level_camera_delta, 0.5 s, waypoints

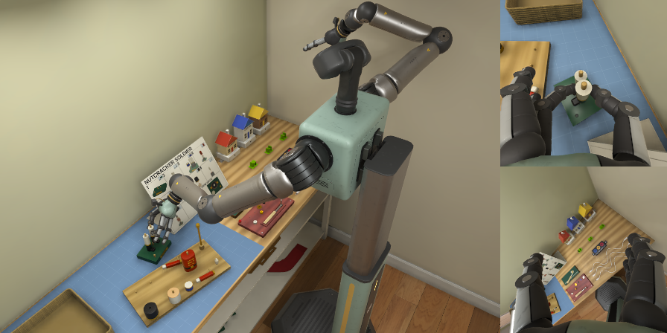R 284 737 1665, -43 77 47, 90 36 24, 126, tips 0 -75 145, 23 74 147, 0 74 147, -23 74 147. L -457 1240 1109, -63 64 -44, -58 0 82, 15, tips 0 17 144, 23 -78 145, 0 -16 146, -23 -78 145. Base. Camera 1366, -2 64 77, 100 4 0

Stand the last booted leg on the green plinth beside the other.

R499500501 L501501501500500500485t500472485i500500500m500544471r500500500 B500500500
